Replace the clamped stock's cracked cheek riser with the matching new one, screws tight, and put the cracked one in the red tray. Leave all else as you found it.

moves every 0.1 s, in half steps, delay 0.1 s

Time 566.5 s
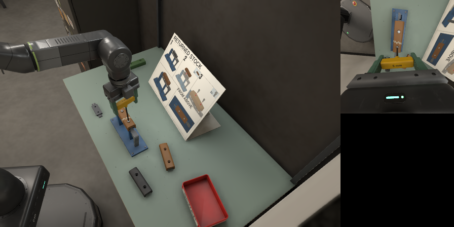C550 R466658383500600500580500560075e386572345

R498498499500614500500
R498498499500616500500
R498500499500616500500
R499500497500616500500
R498500496500616500500
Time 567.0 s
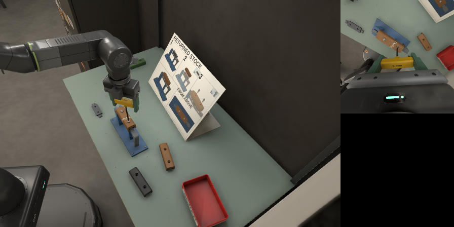C550 R466658383500600500590500457075e386572345

R497498498500616500500
R498498499500616500500
R498498499500616500500
R499500497500616500500
R499498497500616500500
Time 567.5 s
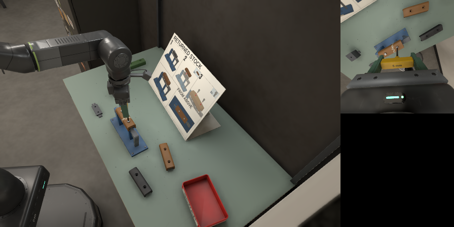C550 R466659383500600500503500400075e386572345

R499498497500616500500
R498498499501616498500
R497500498501616498500
R497500498500616500500
R498498499500616500500
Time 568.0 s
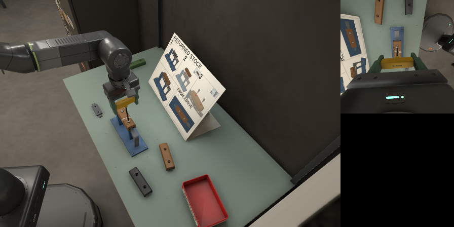C550 R466659383500600500413500451075e386572345

R499498497500608500500
R498498496500566500500
R498498499501524498500
R498498499
R498498499500500500500
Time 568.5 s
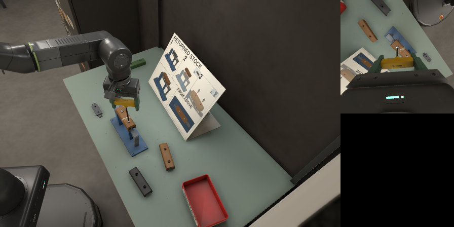C550 R466659383500600500401500512075e386572345

hold
hold
R497506498
R497514498500492500500
R498510499500452500500
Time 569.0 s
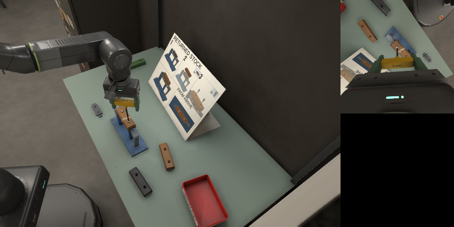C550 R466660383500600500401500511075e386572345

R498502499500408500500
R498502499500386500500
R498502499500382500500
R498502499500382500500
R498502499500382500500
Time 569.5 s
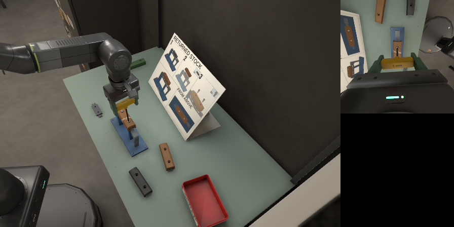C550 R466660383500600500429500430075e386572345

R498502499500382500500
R498502499500382500500
R498502499500380500500
R498502499499380502500
R498502499499382502500
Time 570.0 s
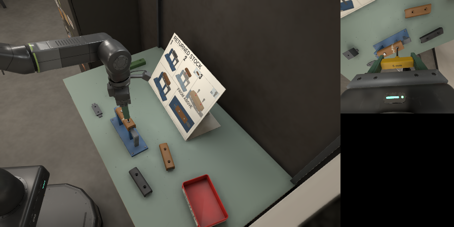C550 R466660383501600500531500405075e386572345

R498502499500382500500
R497502498502382501500
R498502499500382500500
R498502499500382500500
R498502499500382500500
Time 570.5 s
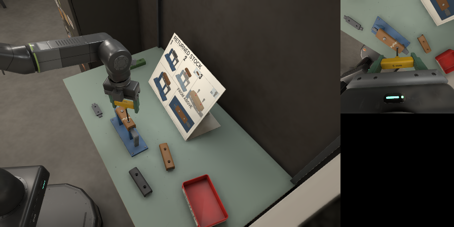C550 R466660383500600500599500484075e386572345

R499502497500382500500
R498502499500382500500
R498502499500382500500
R498502499500380500500
R499502497500380500500
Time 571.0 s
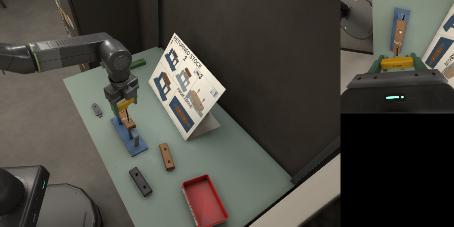C550 R466660383500600500559500581075e386572345

R499502497500382500500
R499502497500382500500
R499502497500390500500
R499502497500430500500
R498502499500474500500
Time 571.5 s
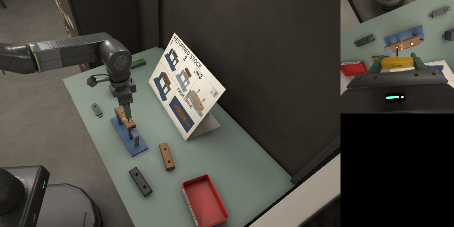C550 R466660383500600500460500592075e386572345

hold
hold
R499492497500506500500
R499482497500518500500
R498482496500556500500
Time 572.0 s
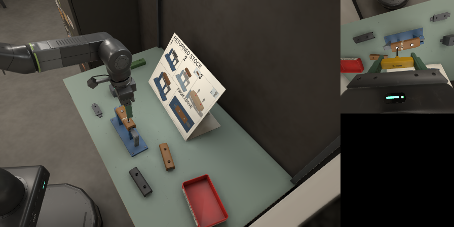C550 R466659383500600500459500591075e386572345

R497492498500594500500
R498498499500612500500
R498498499500616500500
R498498499500616500500
R498498499500616500500
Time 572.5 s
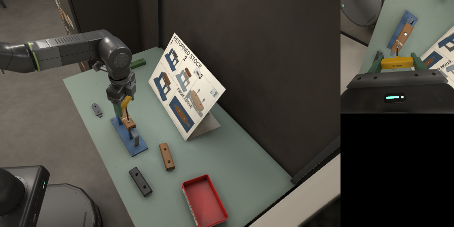C550 R466658383500600500547500588075e386572345

R498500499500616500500
R498500499498614499500
R497498498498614499500
R497498498500616500500
R499498497500616500500
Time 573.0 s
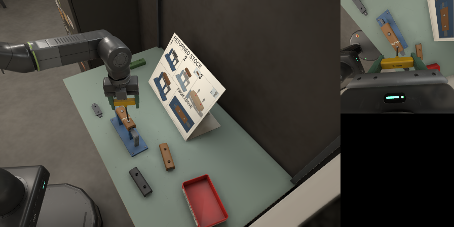C550 R466658383500600500600500499075e386572345

R499500497500616500500
R498500499500616500500
R498498499501616498500
R498498499501616498500
R498500499500616500500
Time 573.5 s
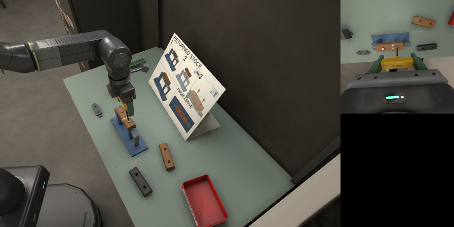C550 R466658383500600500545500411075e386572345

R498500499500616500500
R499498497500616500500
R498498496501616498500
R499500497501616498500
R498498499500616500500
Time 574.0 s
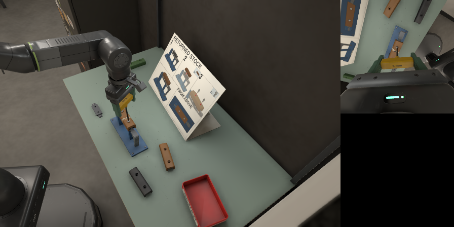C550 R466658383500600500442500419075e386572345

R498498499500616500500
R497500498500616500500
R497500498501608498500
R499498497501566498500
R499498497500524500500
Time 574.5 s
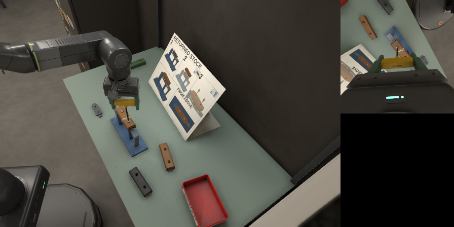C550 R466659383500600500400500507075e386572345

hold
R498498499
R497498498
R497506498
R498512499500492500500
R500508500500452500500
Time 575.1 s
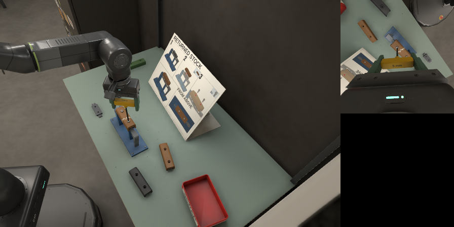C550 R466659383500600500401500512075e386572345

R498502499500408500500
R498502499500386500500
R498502499500382500500
R498502499502382501500
R498502499502382501500
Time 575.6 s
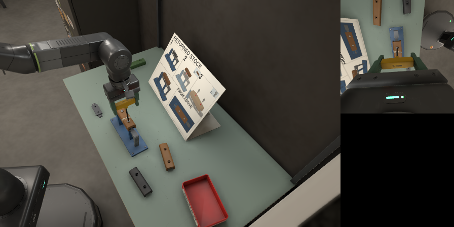C550 R466660383500600499422500438075e386572346

R498502499500382500500
R498502499500382500500
R498502499500380500500
R498502499500380500500
R498502499500382500500
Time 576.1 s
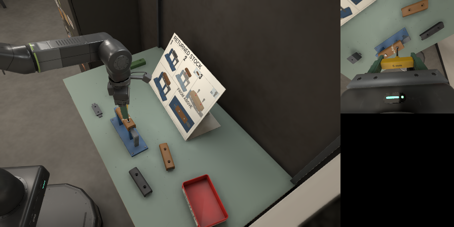C550 R466660383500600500520500402075e386572345

R498502499500382500500
R498502499500382500500
R498502499500382500500
R498502499500382500500
R498502499500382500500
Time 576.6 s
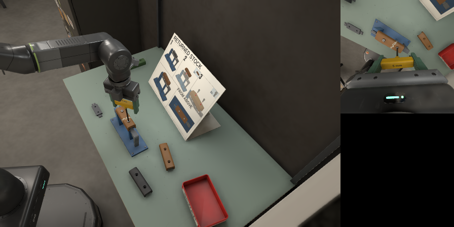C550 R466660383500600500596500474075e386572345

R498502499500382500500
R498502499500382500500
R498502499500382500500
R499502497500380500500
R499502497502380501500
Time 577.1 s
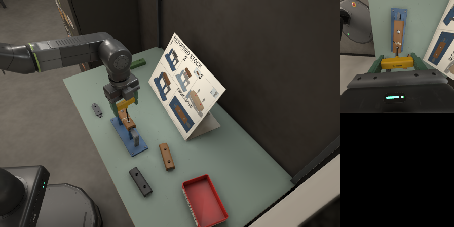C550 R466660383500600500567500574075e386572345

R499502497500382500500
R498502499500382500500
R498502499500390500500
R498502499500430500500
hold
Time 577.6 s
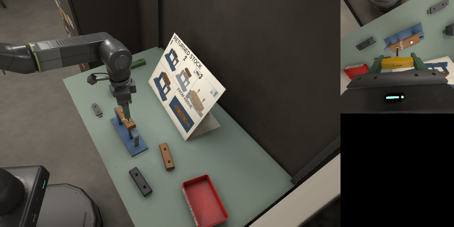C550 R466660383500600500466500594075e386572345

hold
hold
R499488497500506500500
R497474501500516500500
R489460519500540500500
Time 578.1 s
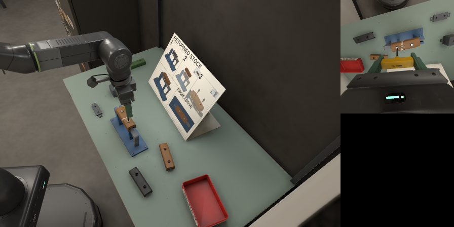C550 R466659383500600499459500591075e386572345

R480454541500566500500
R470466573500588500500
R461486598501604498500
R455504608501612498500
R455514608502614501500
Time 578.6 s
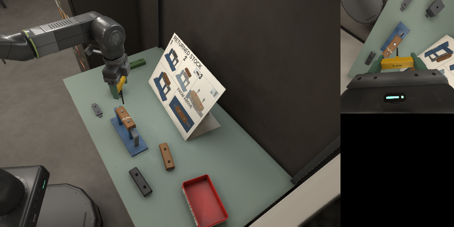C550 R459651401500600499533501594075e384572350

R456522607502616501500
R457528605500616500500
R457534602501614498500
R458540601503614499500
R459546599503614499500
